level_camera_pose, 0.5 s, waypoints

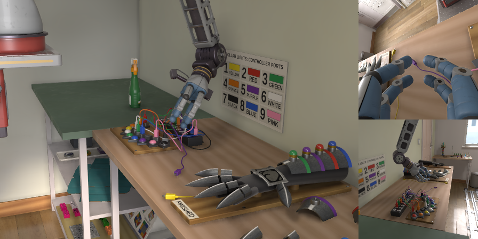R 9 331 1216, -37 63 -68, -31 60 73, 16, tips 18 -16 146, 18 16 146, -18 17 147, -18 -17 147. Base. Camera 451, 0 26 96, 100 -1 0
R502583554463563432469560573016t500500500i500500500m500500500r500500500 B500500500

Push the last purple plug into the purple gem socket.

R504590537461553425422523557016t500500501
